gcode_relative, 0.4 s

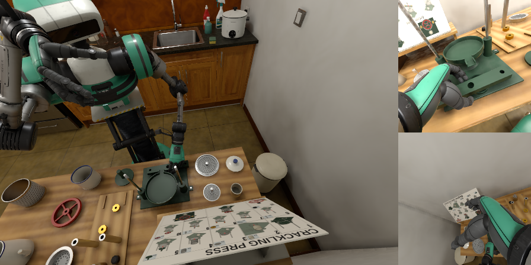R 451 73 1396, 37 86 -36, 84 -47 -27, 96, tips 15 -12 123, 21 106 124, 4 106 125, -13 107 122, -28 104 102. L 415 146 816, -3 -36 -93, -96 28 -8, 46, tips 15 -16 124, 23 -77 125, 6 -78 125, -10 -40 66, -22 -39 59. Base. Camera 843 151 1566, -58 24 -78, 44 90 -5

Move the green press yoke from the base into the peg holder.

T2 G91 G1 X-0.8 Y-4.2 Z-0.9 A0.0 B0.0 C0.0 S46.6
